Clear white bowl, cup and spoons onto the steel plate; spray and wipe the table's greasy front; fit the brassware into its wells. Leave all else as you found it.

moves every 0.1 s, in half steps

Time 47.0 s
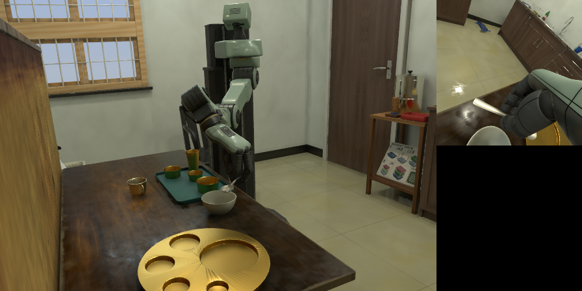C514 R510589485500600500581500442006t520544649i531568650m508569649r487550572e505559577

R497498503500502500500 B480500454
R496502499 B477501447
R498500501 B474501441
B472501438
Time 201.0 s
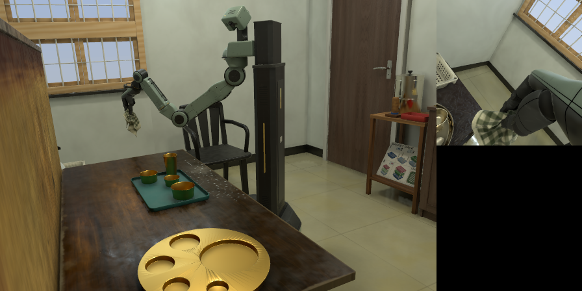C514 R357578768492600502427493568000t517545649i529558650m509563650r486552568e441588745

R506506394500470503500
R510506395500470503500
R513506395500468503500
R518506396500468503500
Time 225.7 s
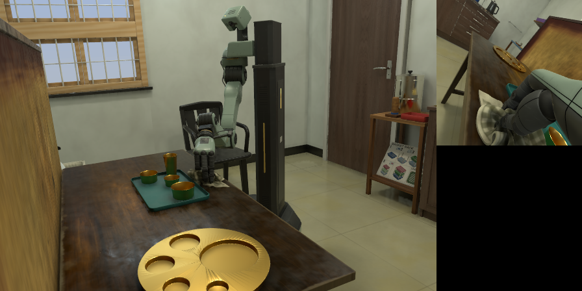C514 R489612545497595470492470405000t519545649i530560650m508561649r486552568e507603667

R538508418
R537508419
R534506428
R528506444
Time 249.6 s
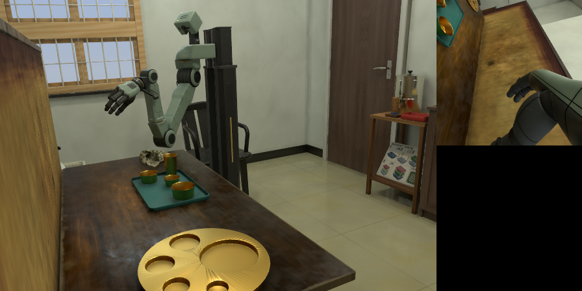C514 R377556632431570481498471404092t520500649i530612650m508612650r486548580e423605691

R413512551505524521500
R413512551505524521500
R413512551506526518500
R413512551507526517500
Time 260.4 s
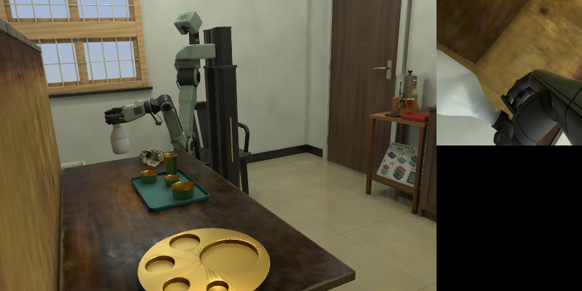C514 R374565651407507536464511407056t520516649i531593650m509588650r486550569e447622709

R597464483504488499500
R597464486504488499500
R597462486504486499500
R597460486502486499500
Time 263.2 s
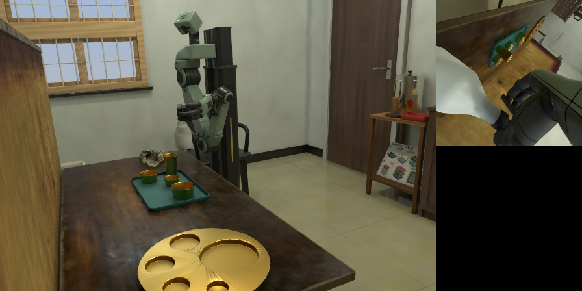C514 R454564645401506488513521403055t521516649i530593650m509587650r486550569e481623717

R500498503
hold
hold
hold
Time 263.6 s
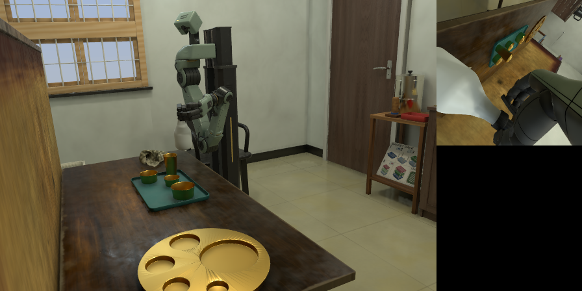C514 R454564646401506488513521403055t520516649i530593650m508587650r486550569e481623717

hold
Rt497514498i500491499m500494498r500500501
R501498502t498525495i500486498m499489496
Rt499532493i499483497m499485495r500501500
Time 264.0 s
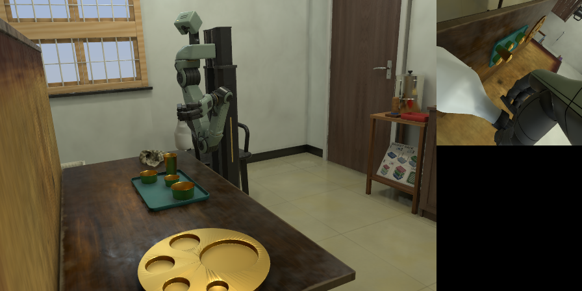C514 R454564646401506488513521403050t520519648i531590650m508587649r486551570e481623717

Rr500501499
Rt500530493i499485497m499482494r500501498
Rt500528494m499481494
hold
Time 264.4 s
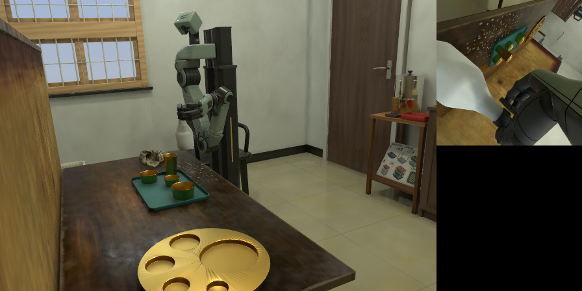C514 R454564646401506488513521403045t520522648i531586649m508586649r486552568e481623717

hold
hold
hold
hold
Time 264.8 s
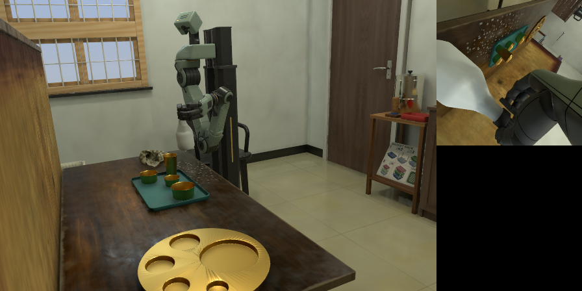C514 R454564646401506488513521403045t520522648i531586649m508586649r486552568e481623717

hold
R502498493500496500500
R505498486500490500500t499522496i499492499m500487496r500500499
R505498486502488499500t499516498i499496500m500490498
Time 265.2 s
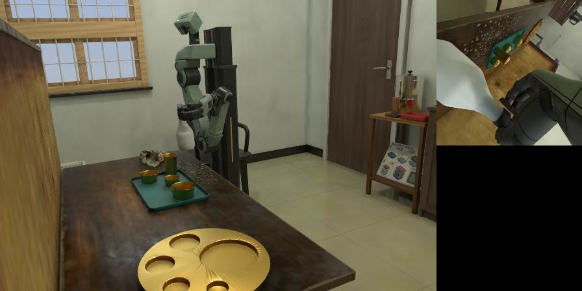C514 R455564644402506483518521404046t520521648i531587650m508586650r486552567e480623718

R505500486502490499500t498512499i499497500m500492498
Rt498509499i500497500m500493498
R500498497501498502500t498509499m500494498
R500498500t498508499i500495499
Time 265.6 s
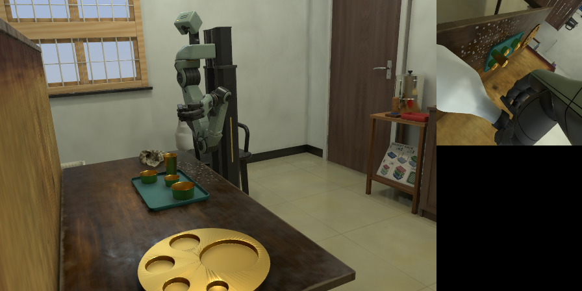C514 R456564642402506480521521405052t519518649i531591651m509586650r486552567e480623718

Rt499508499i500495499m500495498r500500501
Rt499507499i500496499
Rt499509499i500495499r500499503
Rt499518498i499490499m499491498r500499503
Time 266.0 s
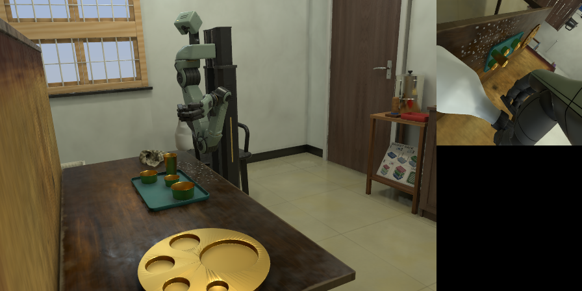C514 R456564642402506479521521405053t520516649i531592650m509586650r486551569e480623718

Rt500529495i498485498m499486496
Rt501535493i498482497m499484495r500500499
Ri499485497m499483494
Ri499486497m499481493r500501498
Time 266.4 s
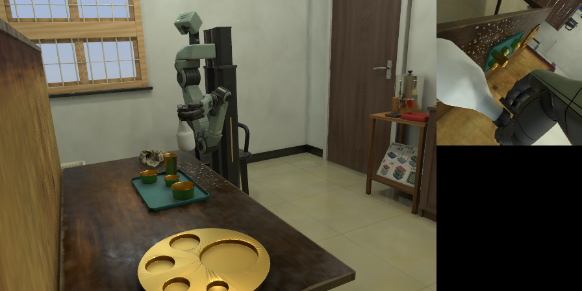C514 R456564642402506479521521405045t521522649i531586650m509586650r486551569e480623718

Rt499530493m499480493
hold
hold
hold
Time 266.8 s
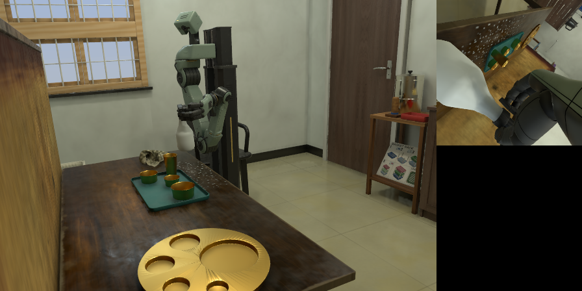C514 R456564642402506479521521405045t520521649i531586650m509586650r486552568e480623718

R505498486t499528494i499489498m499484495r500500499
R510498470500498500500t499520496i499493499m499488496
R516500451500496500500t499515497i499495499m499490497
R523500436502496499500t498512498i500496499m499491497
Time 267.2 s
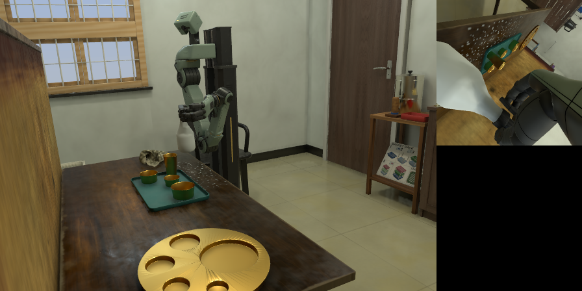C514 R459564633403506478523521405048t520520649i531588650m508586650r486552567e481621715

R525498429502494499500t498511499i500496500m500492498
R526498427500494500500t499510499i500496499m500493498
R526498427500494500500t499509499m500494498
R527498428500494500500r500500501
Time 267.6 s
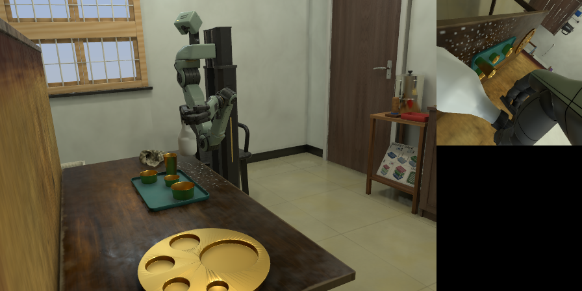C514 R464564617403506475525521406052t520517649i531591650m509586650r486552567e484617706

R527498428500492500500t498509499r500499502
R525498432i500495500m499495499
R519498449500494500500t497509499r500499502
R512498466t497509499r500499502
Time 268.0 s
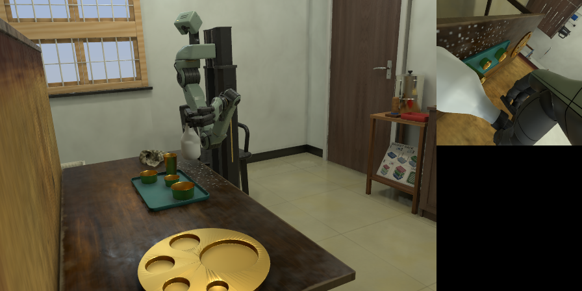C514 R469564604404506472528521406053t521517649i531591651m509586650r486550570e486612699

R505496484t497508499m500496499r500499502
Rr500500502
R500500503502498499500
Rr500500501
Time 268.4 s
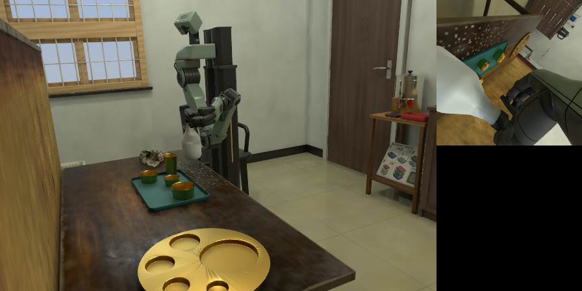C514 R470564602404506471529521407053t520516649i531591651m509586650r486550572e486611698

R501498502
hold
Rt498510499m499495498r500500501
Rt499519498i499490498m499491497
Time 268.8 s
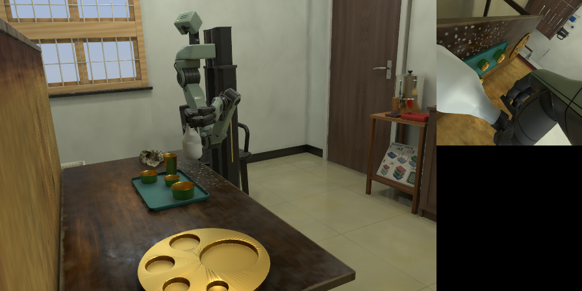C514 R470564602404506471530521407053t520516649i531591651m509586650r487550573e486611698

Rt500529495i499484497m499486495r500500499
R500498500t501536492i498482496m499483494r500501497
Rm499482494
Rr500501497
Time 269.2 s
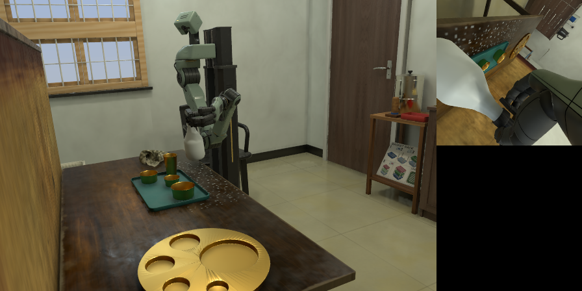C514 R470564602404506471530521407045t521521649i531586650m509585650r486551570e486611698

Rm499481493r500501497
R498498501
hold
hold
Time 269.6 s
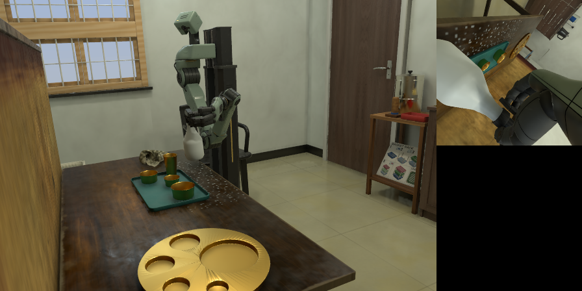C514 R470564602404506471530521407045t521522649i530586650m509585650r486552568e486611698

hold
hold
R506498491t499528494i499489498m499484495
R510498480t498520496i500493499m499488496
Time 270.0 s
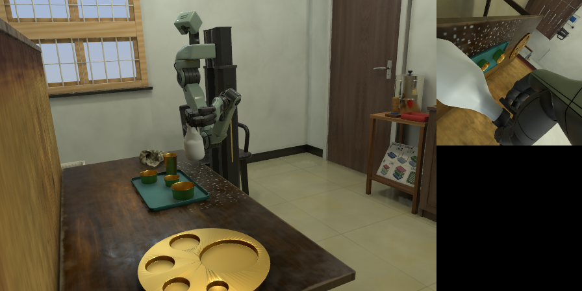C514 R470564601404506471530521407045t521522649i531586650m509586650r486552568e487611697

R515498467t497515497i500496499m499490497
R520498456t497512498i500497499m499491497
R523498451t497510499i500496500m499492498
R523498453t498510499i500495500m499493498
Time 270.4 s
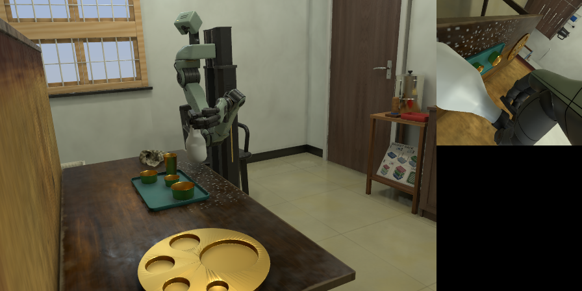C514 R475564591404506472529521407051t520518649i531590650m508586650r486552568e489606692

R516498464t498509499i500495500m500494498
R511498477r500500501
R505498489t498509499i499495499m500495499r500499502
R502498499t498509499
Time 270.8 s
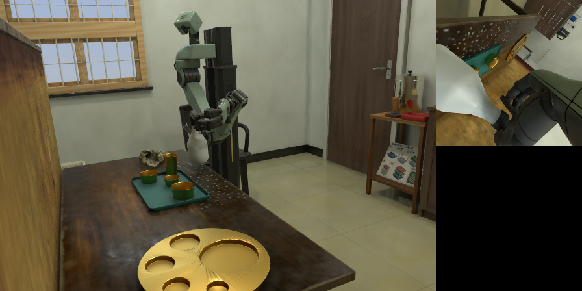C514 R477564586404506471529521407052t520517649i531591651m509586650r486551569e491603689

Rr500499502
Rt498509499i500495499r500499502
R501498502r500499502
Ri500494499r500499502
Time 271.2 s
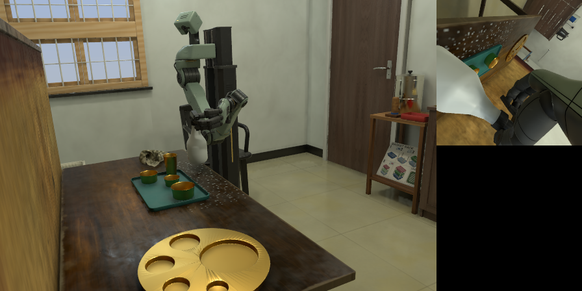C514 R477564586404506471530521407053t520517649i531591650m509586650r487550571e491603689

Rt499518498i500490499m499491497
R500498500t500529494i499485497m499486495
Rt501536492i498482497m499483494r500501498
Rm499482494r500501497
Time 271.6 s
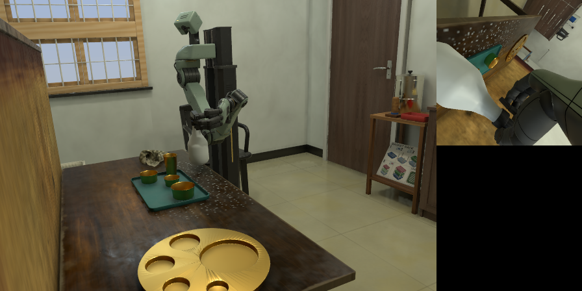C514 R477564586404506471530521407045t521521649i530585650m509585650r486550571e491603689

hold
Ri499488497m499481493r500501498
R498498501r500501498
hold
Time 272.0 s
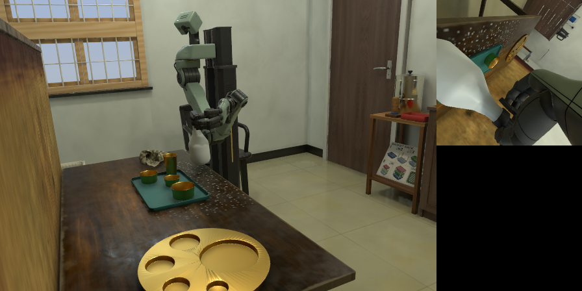C514 R477564586404506471530521407045t521521649i530585650m509585650r486551568e491603689

hold
hold
hold
hold
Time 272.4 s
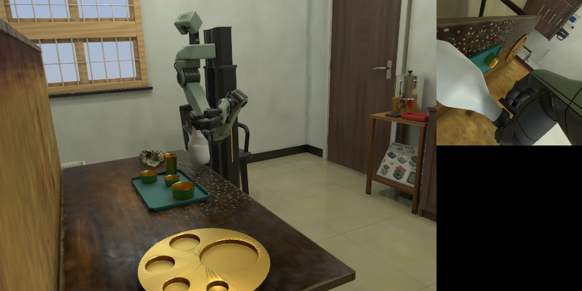C514 R477564586404506471530521407045t521521649i531585650m509585650r486551568e491603689

hold
R501492502496500501500t499524495i499492498m499486495
R501482502490500503500t498519496i500495499m499489496r500501499
R500472500482500503500t498515498i500497500m499490497
